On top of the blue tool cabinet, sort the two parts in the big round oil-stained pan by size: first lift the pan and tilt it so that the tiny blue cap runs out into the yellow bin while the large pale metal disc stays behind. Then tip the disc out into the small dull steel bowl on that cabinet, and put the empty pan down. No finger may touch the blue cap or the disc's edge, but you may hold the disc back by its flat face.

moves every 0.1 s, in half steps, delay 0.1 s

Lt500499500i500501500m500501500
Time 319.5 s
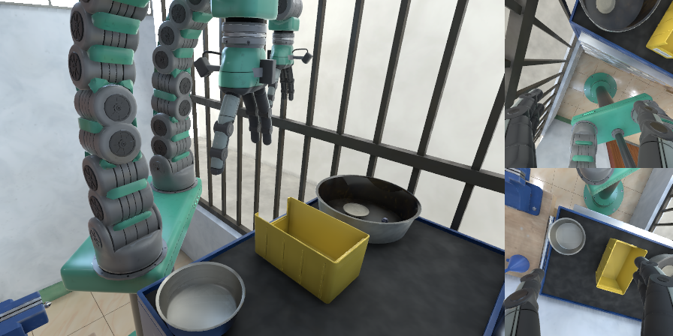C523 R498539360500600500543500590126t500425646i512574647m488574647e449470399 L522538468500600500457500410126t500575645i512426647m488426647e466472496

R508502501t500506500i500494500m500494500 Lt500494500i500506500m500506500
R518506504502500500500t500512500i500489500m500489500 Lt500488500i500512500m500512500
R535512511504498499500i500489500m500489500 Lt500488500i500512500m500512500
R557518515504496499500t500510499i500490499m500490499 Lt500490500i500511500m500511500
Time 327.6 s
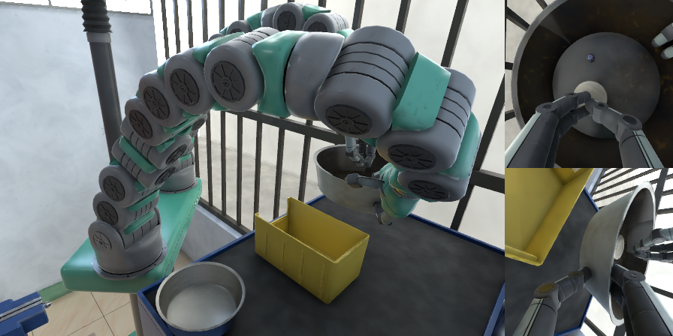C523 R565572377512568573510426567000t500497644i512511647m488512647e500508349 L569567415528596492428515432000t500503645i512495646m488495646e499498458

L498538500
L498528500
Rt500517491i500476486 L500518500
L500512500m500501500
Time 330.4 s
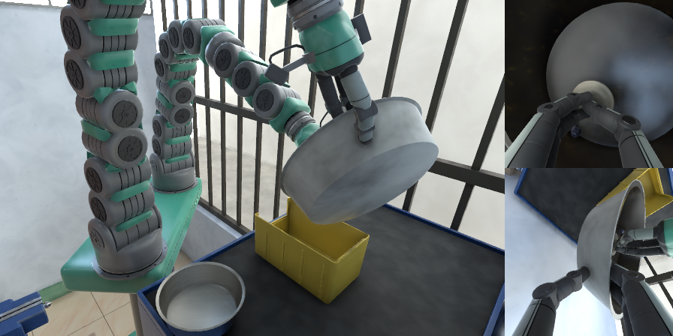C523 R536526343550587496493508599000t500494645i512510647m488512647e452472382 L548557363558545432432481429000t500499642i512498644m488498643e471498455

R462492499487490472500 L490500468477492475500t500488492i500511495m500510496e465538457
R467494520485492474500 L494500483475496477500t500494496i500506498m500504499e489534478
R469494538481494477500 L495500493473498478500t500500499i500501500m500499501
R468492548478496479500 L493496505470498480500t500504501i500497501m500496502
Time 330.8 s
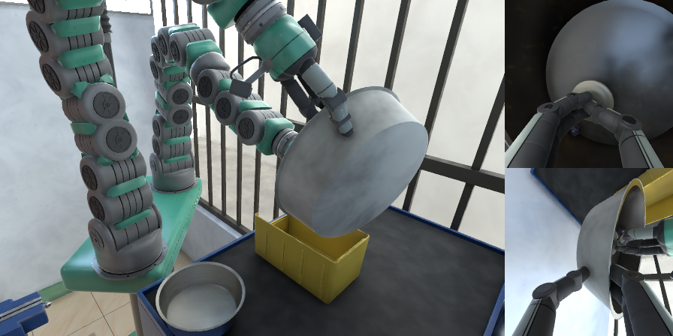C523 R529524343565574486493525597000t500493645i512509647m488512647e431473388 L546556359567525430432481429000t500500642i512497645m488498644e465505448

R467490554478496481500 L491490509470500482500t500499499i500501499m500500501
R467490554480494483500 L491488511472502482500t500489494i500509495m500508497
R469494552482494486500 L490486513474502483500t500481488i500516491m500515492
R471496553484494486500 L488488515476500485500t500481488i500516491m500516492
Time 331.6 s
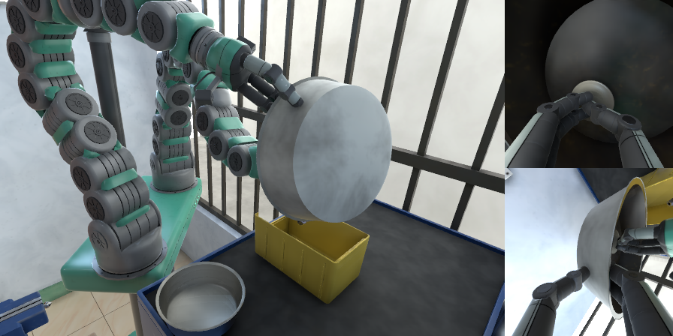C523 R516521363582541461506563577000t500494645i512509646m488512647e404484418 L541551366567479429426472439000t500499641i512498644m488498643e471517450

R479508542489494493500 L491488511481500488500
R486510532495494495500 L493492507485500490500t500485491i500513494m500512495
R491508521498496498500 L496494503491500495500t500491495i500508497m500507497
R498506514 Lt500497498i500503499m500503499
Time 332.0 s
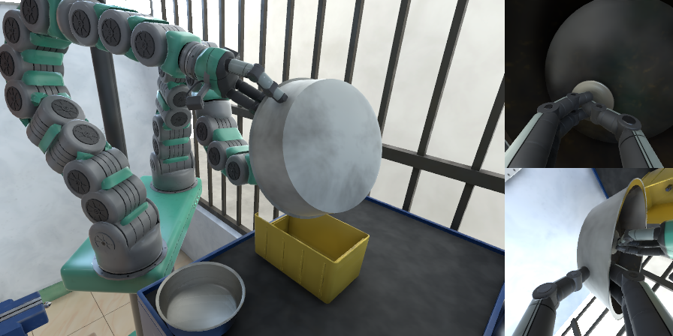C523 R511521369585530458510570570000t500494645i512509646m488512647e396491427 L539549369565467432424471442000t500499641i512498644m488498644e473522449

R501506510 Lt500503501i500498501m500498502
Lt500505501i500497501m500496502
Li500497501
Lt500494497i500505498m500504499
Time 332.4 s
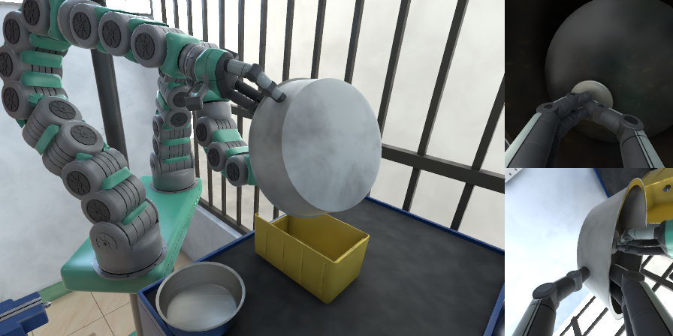C523 R511521370586529457511571569000t500494645i512509646m488512647e395492428 L539549369565465432424471442000t500502642i512496645m488497645e473522448

Lt500485492i500512494m500511495
Lt500480488i500516491m500515492
R503502504507496507500 L501496494502502500500
R504498499511496509500 L499494492506502503500t500483489i500515492m500514493
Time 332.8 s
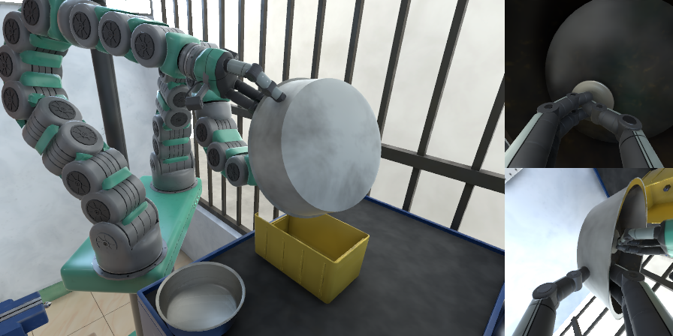C523 R511521370586529457511571569000t500494645i512509646m488512647e395492428 L539549369565465432424471442000t500499641i512497645m488498644e473522448

R507492491519498512500 L497494490511504507500
R510486481524500517500e528460473 L494494487517504512500
R510488473529500522500i500478488m500473484 L492492485522504515500t500483490i500515492m500514493
R510486467533500522500 L490494483524506517500t500484489
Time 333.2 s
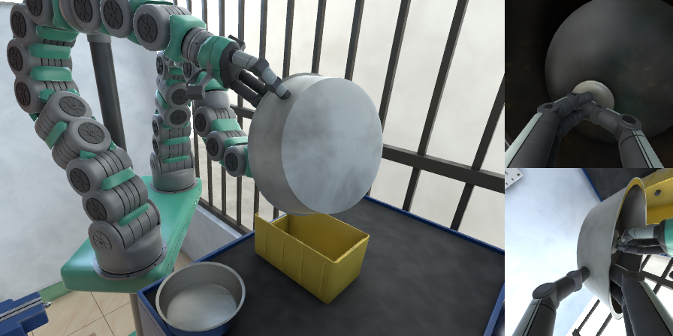C523 R512519367581541458507564577000t500493645i512509646m488512647e400487427 L538549368565477428425471441000t500498641i512498644m488498644e471517452

R511492463537502523500 L492498483526508517500t500489493i500510495m500509496e473454523
R511496463537502523500 L492500483528506518500t500495497i500505498m500504499e473456519
R511502463538502521500 L492502485528506518500t500501500i500500501m500499501e480460516
R509506461538502521500 L490506485528506518500t500505502i500497502m500496503e484464512
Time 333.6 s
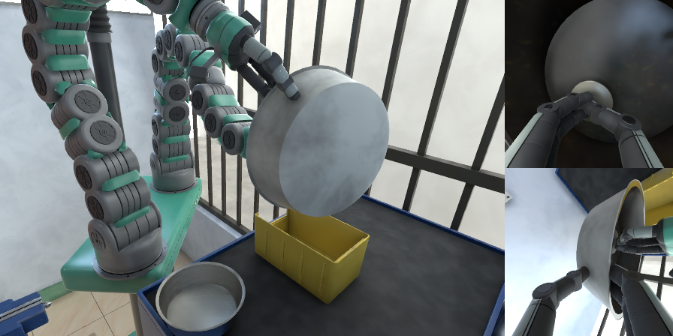C523 R515517358572561466503547588000t500493645i512509647m488512647e410478418 L536550365564501423426473438000t500499642i512497645m488498644e465508457

R509508461540500521500 L490508485528506518500t500505501i500497501m500496502
R509504461538500521500 L490502485528506518500m500496502
R507506461538500519500 L492502487530504516500t500504501
R507510461540500519500 L492504487530504516500
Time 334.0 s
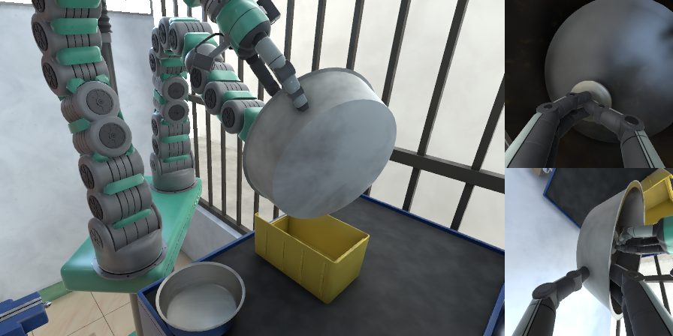C523 R517519350560577479501526597000t500493645i512509647m488512647e422472404 L533552363559526423427477436000t500502642i512496646m488496644e462500459

R507512461540500519500 L492502487528506516500
R507520459540500519500 L492508487528506516500i500498501
R505526460542500517500 L491510489528504514500m500496502
R503528462542500516500 L491512489530504514500t500503501m500497502
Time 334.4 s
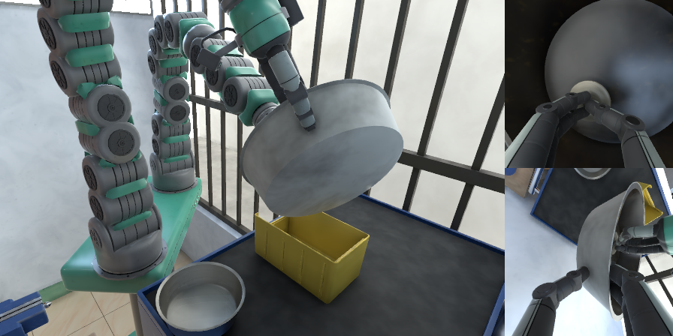C523 R518522341549587496502503600000t500493645i512509647m488512647e434470386 L531553361552548430427483434000t500503642i512495646m488495644e460495457

R503534460542500516500 L491514489530506514500t500498500i500502499m500501501
R503536464540500515500 L491512491529506512500t500488494i500510495m500509497
R501528474533500512500 L495510493521504509500t500479488i500518490m500517492
R500520486523498507500 L495506495513502506500t500480488m500516492
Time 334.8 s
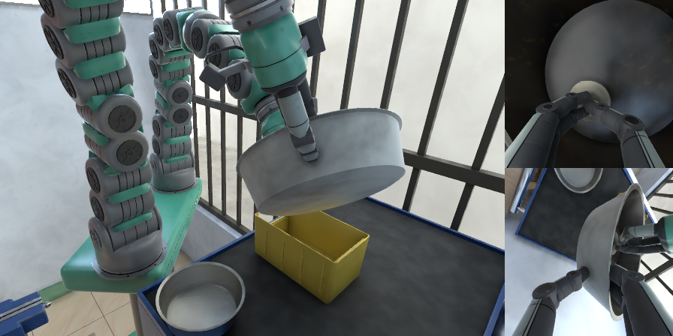C523 R518529334540590514506482598000t500493645i512509647m488512647e444474366 L529556360545566440426490434000t500502642i512495646m488495645e461493451

R501508492516498502500 L491490509m500516492
L487466523
L481444542
R498500500504500501500 L476432559502500500500i500516492m500516492
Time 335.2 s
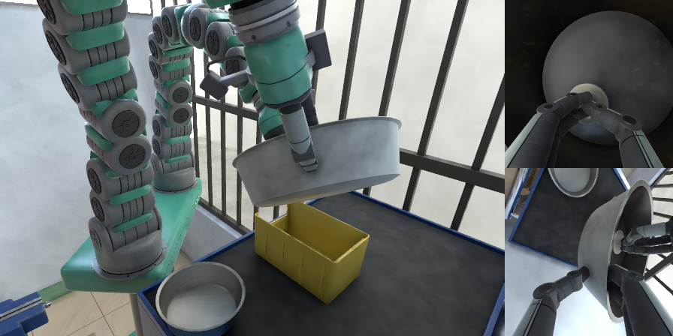C523 R518531332537590522506474596000t500494645i512509647m488511647e447476360 L526552364543570443426492434000t500499641i512497645m488497644e460491452

R480494497496506499500 L480430574504498502500t500486491i500514493m500514493
R458486497490512501500 L484438581505496507500t500491495i500509496m500509496
R436478496484518502500e451476564 L488456577507496507500t500497499i500504499m500503499
R424478494477522503500 L495466570507496507500t500503502i500499501m500499501
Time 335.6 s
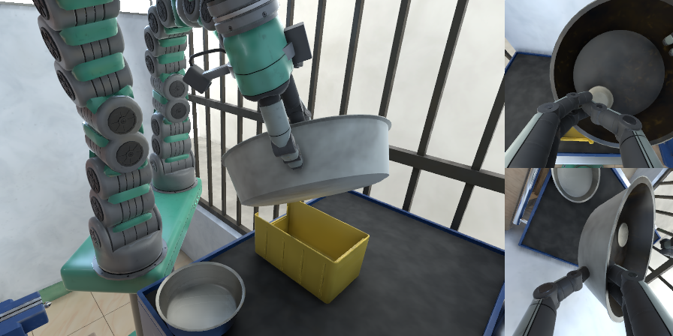C523 R513530331537591517511477597000t500494645i512508646m488511647e443474363 L522540378542572445427492432000t500499641i512497645m488497645e454482466

R424482494477524507500 L499478570507496507500t500504502i500498501m500498501e501478553
R426482497477524509500 L501482573505498505500t500504501m500498501e501482555
R434486498476522511500 L501486573505498505500i500499500e495484552
R440488498476522511500 L504488575505496505500m500499500
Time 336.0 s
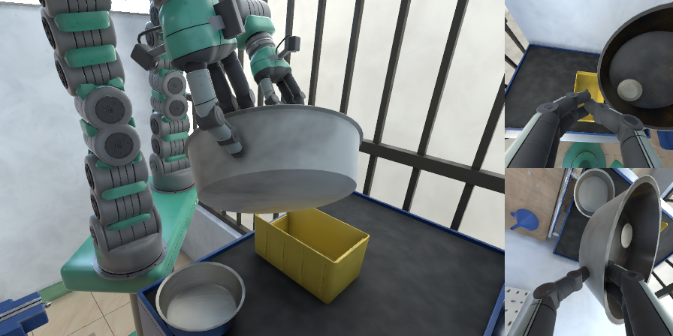C523 R495526329533594491530499595000t500494645i512508646m488511646e433469382 L521533396540576449429491431000t500502643i512495647m488495646e453477478

R446494499476522513500 L506494577505496505500
R449496502478522515500 L506496579505496505500
R452500500478522515500 L507496586505498505500
R454502500478522515500 L510498592505498505500t500500501
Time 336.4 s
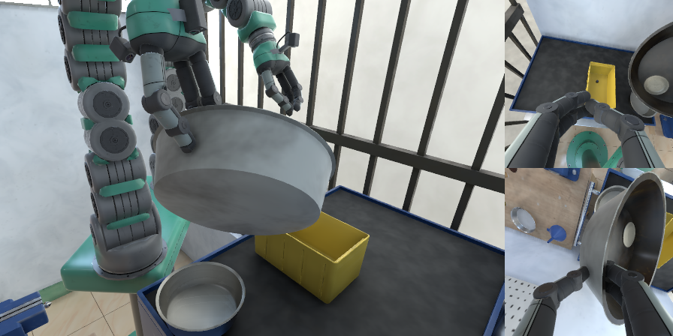C523 R483525328520593469545519587000t500494645i512508646m488511646e432468399 L522532413539579453431491428000t500504643i512494647m488494646e451475490

R456504500480522518500 L512502596505496505500m500501500
R460508499480522518500 L514504599505496505500i500501499
R464508499482520518500 L511504600505498505500e505500573
R468508500486518516500 L513506601
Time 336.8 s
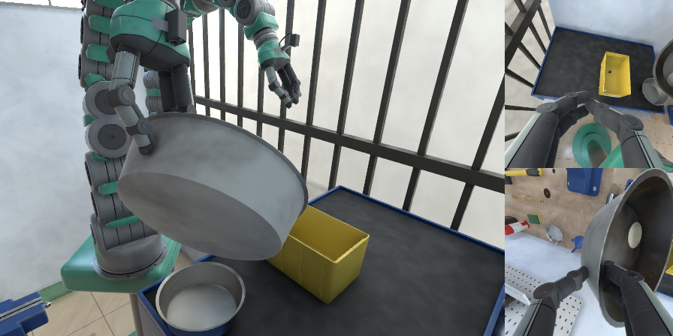C523 R473526328502588452554539574000t500493645i512508646m488510646e438471414 L525533435537582456432491427000t500503644i512494646m488494646e450474505

R476508499488514513500 L515510601504498502500
R482506498491510509500e535520529 L515510603504498502500i500501500
R488504498493508507500e530516520 L515510603504498502500
R492504499495506505500e519510510 L516510599m500502500
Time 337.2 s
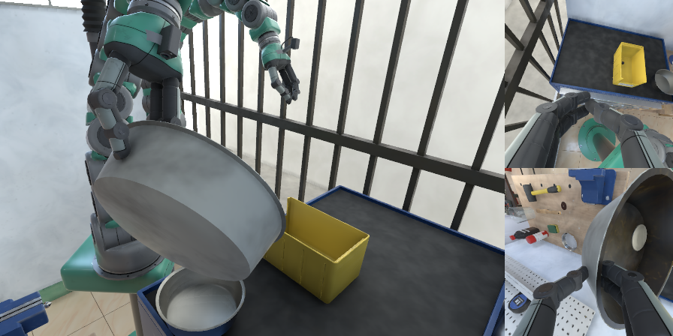C523 R468528327490583445557550566000t500493645i512507646m488510646e446476422 L527535455536583457433491426000t500503644i512494646m488494646e451475522

R494502499498504504500e509506507 L515510589i500502499m500502499
Re505504505 L512510576t500499500
L509508554
R500500502 L506506533
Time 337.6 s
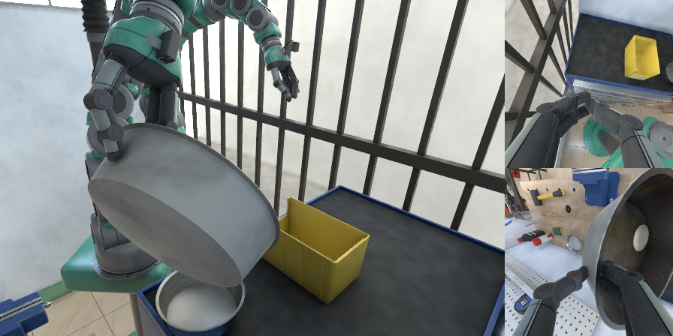C523 R466528327486581444558553562000t500493645i512507646m488510645e449477423 L530537475536583457433491426000t500503644i512494646m488495646e450479536

R500500500500500500500 L502502514
R500500500t500520490i500480488
L500500500
hold
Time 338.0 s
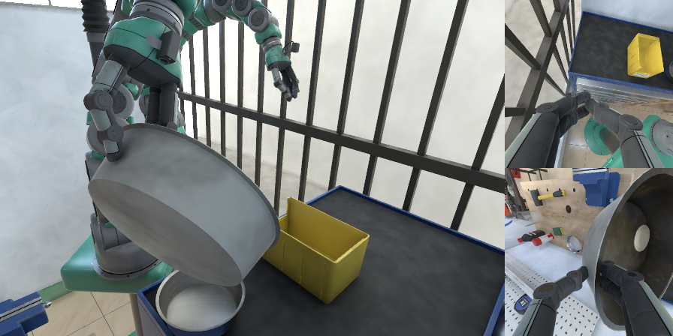C523 R466528327485581444557553562000t500493646i512507646m488509645e449477424 L531537479536583458434491426000t500503644i512494646m488494646e450479539

R500500500498500500500
R500500500496502503500
R502502502491504505500
R503506504485504510500
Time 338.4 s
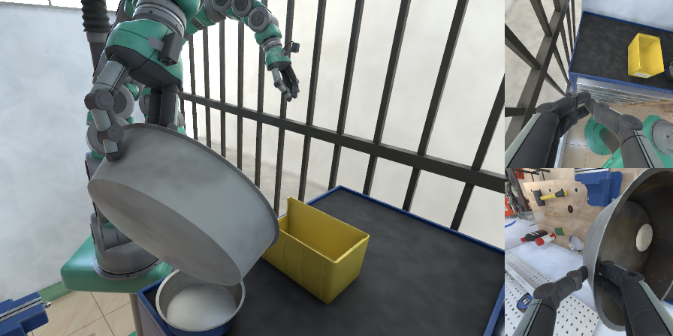C523 R466528327483579441557556560000t500493646i512507645m488509645e450478425 L531537479536584458434491426000t500503644i512494646m488494646e450479539

R503508506476506517500
R503510508471508519500
R503510508473508519500t500521489i500482489m500477487
R503512508473508519500
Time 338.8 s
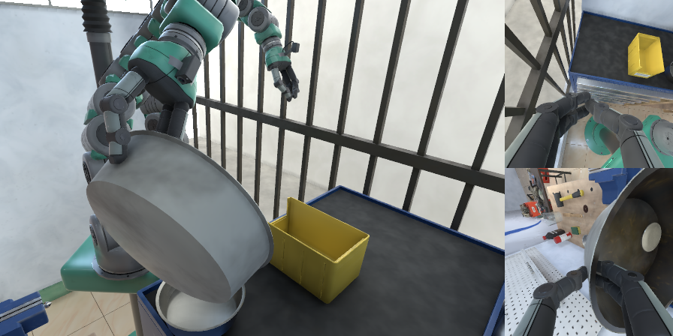C523 R466530328471564429552573545000t500493646i512507645m488509645e460489434 L531537479536584458434491426000t500503644i512494646m488494646e450479539

R503514506473508519500e542580536
R503510506473508519500e533574528
R503510504474508517500e527568522
R502508502474510517500e520554515
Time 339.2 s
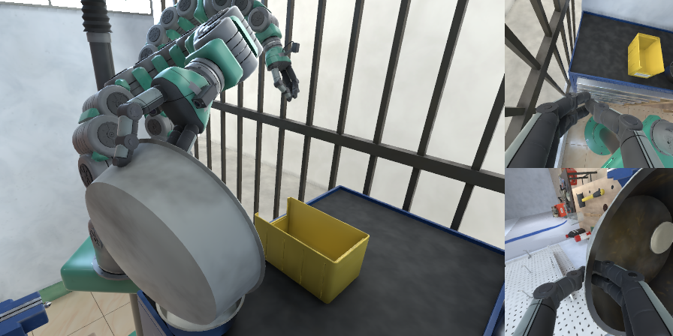C523 R466533329458543420542587525000t500493646i512506645m488509645e470507442 L531537479536584458434491426000t500503644i512494646m488494646e450479539

R504506502473508519500e515536508
R504506502476508517500t500522488i500483491m500479488e514528504
R502504502478508515500e518526500
R509504507480506514500e520526505
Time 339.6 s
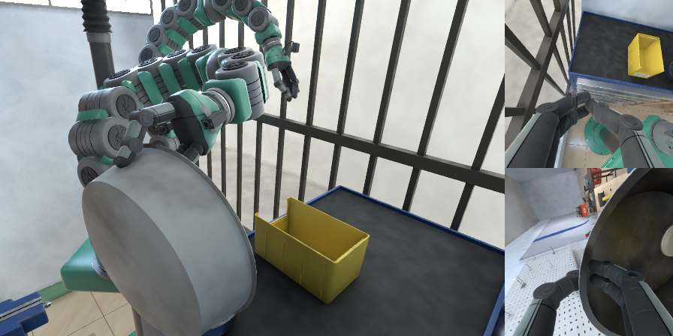C523 R467534329449520416531595504000t500493646i512506644m488508645e474517445 L531537479536584458434491426000t500503644i512494646m488494646e450479539

R510504515480506512500e519526508
R513504522482506512500e519526508
R517502524484506512500e521524511
R519502525485504510500e521524509
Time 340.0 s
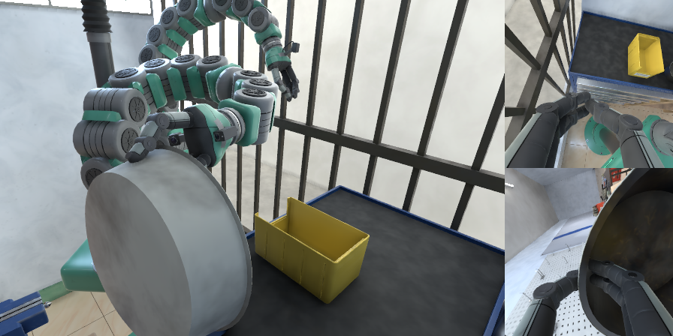C523 R468534332445504417522597490000t500493646i512506644m488508644e478523447 L531537479536584458434491426000t500503644i512494646m488494646e450479539

R519504525483506510500t500523487i500484492e523522507
R517504524482506512500e526520503
R518504520485504510500e526518501
R512502516489504507500e520510501
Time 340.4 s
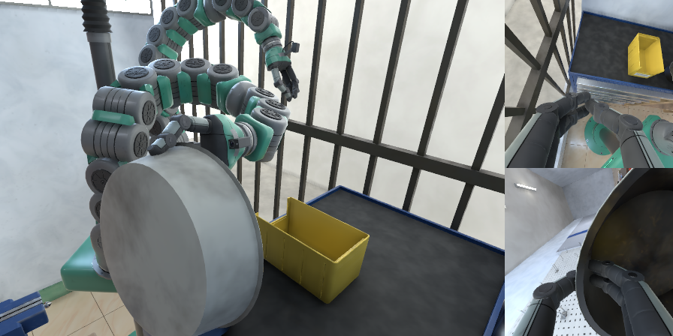C523 R473534339442487419512596476000t500492646i512506644m488508644e483528449 L531537479536584458434491426000t500503644i512494646m488494646e450479539

R507502509493504505500e514504498
R503500504e508502497
Re504500499
Rt500524486m500481489
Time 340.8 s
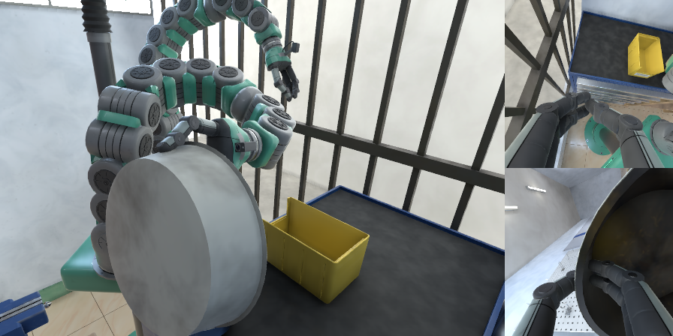C523 R474534341441481421508595471000t500492646i512506644m488508644e486530449 L531537479536584458434491426000t500503644i512494646m488494646e450479539

hold
hold
R504492502e498486498 Lt500506503i500496502m500496502
R509478507e491464495 Lt500530508i500471507m500471507
R518458514507498495500e477432493 Lt500557507i500453506m500453506
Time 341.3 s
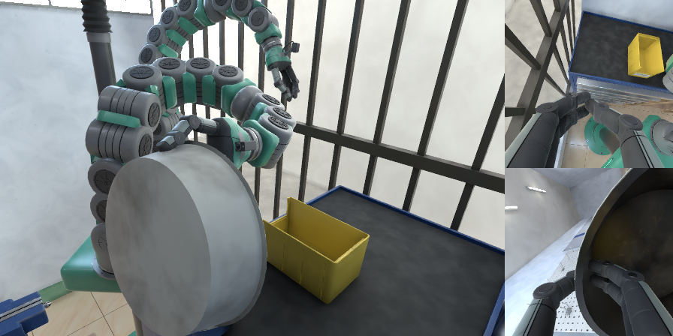C523 R474534341441482421508595471000t500492646i512506644m488508644e485528448 L531537479536584458434491426000t500503644i512494646m488494646e450479539

R526444519513494490500 Lt500559501i500446501m500446501
R526442517520492486500e454420500 Lt500546494i500458496m500458496
R522450515524490483500t500525486i500485493m500481491e450420494 Lt500525492i500472493m500472493
R519464508527488481500e451422486 Lt500512495i500485495
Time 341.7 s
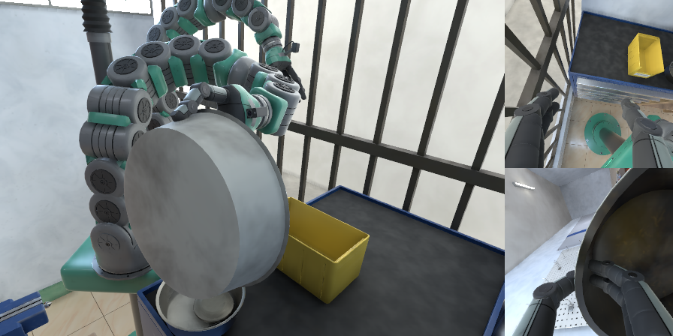C523 R480523345444494418516597482000t500492646i512506644m488508644e478511447 L531537479536584458434491426106t500564650i512441652m488441652e450479539

R517472506526488483500
R516478504526488483500
R520484505526488483500
R522488505528486485500 Lt500499500
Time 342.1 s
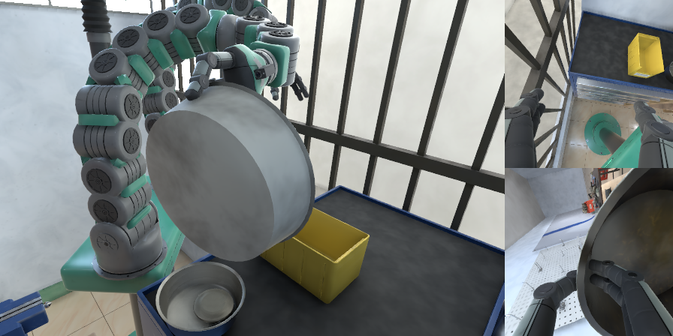C523 R484518346451517415529596502000t500493646i512506645m488508645e467494443 L531537479535584458434491426126t500575645i512427647m488427647e450479539

R524490505528486485500
R524492505528486483500
R523492507528486483500
R525490507528486485500 Lt500501500
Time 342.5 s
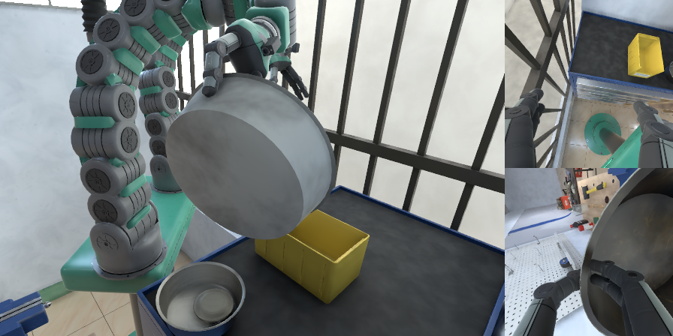C523 R490516347465544418540587530000t500493646i512507645m488509645e459482434 L531537479535584458434491426126t500574645i512426647m488427647e450479539

R528494506530486488500
R531496506530486486500
R533498506530486486500
R535502509530486488500
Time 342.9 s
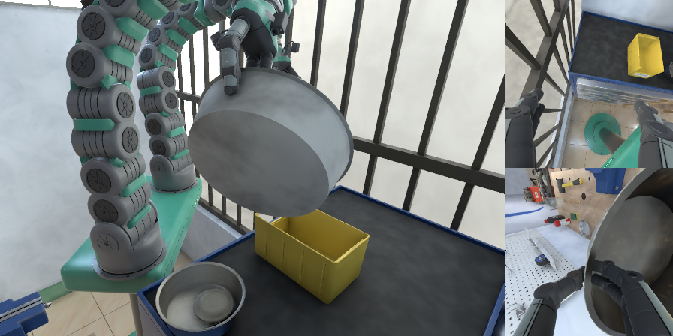C523 R496515349479566428544572553000t500493646i512507645m488509645e453473423 L531537479536584458434491426126t500576645i512426647m488427647e450479539

R537506509532488488500
R539512509532488488500t500524485
R541514509532488488500
R543520512532488490500
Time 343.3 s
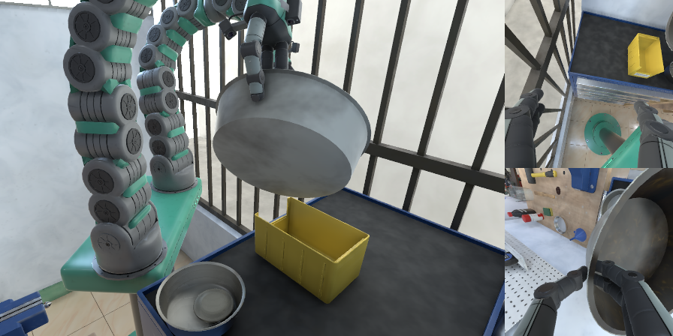C523 R505516352492583444544553572000t500494646i512507645m488509645e452469410 L531537479536584458434491426126t500576645i512426647m488427647e450479539

R545522512532488490500
R549526514534486490500
R552534517533486492500
R556540519533488492500i500482491
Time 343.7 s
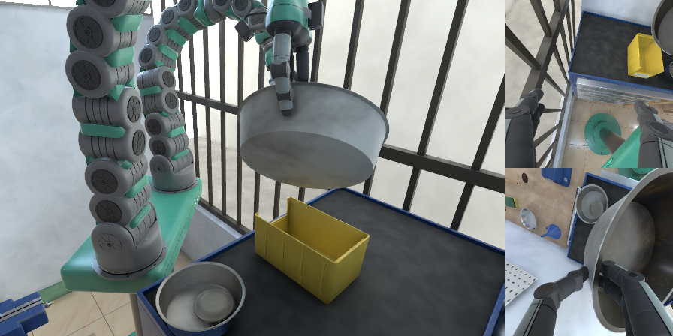C523 R515521355503594466539530587000t500494645i512508646m488510646e455468397 L531537479536584458434491426126t500576645i512426647m488427647e450479539

R560542520533488492500
R560544522533488492500
R559550524533488492500
R563558524535488494500
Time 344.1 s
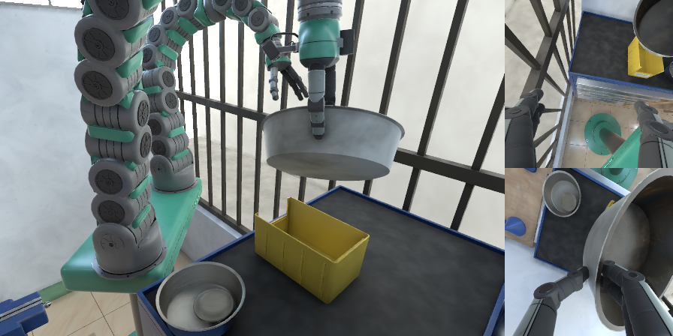C523 R528531360510599492532505595000t500494645i512508646m488510646e463473384 L531537479536584458434491426126t500576645i512426647m488427647e450479539

R567564527535488496500
R569568529535488496500
R569570529535488496500
R565576528533488496500
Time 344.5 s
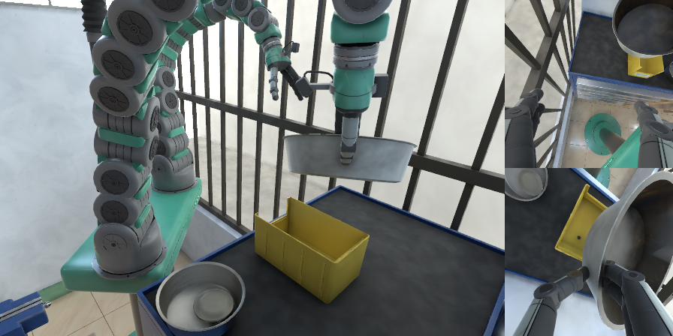C523 R543545367511598519523479595000t500494645i512509646m488510646e475482371 L531537479536584458434491426126t500576645i512426647m488427647e450479539

R561578530533490496500
R561582530531492498500
R556584531526492499500
R556580535518492500500
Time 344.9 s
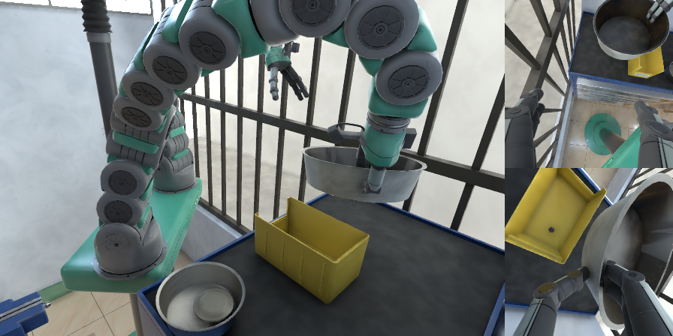C523 R557562374510590543515456589000t500495645i512509646m488510646e490498362 L531537479536584458434491426126t500576645i512426647m488427647e450479539

R556580535510494501500
R548580534500496500500
R539582529494498499500
R527572522492500499500
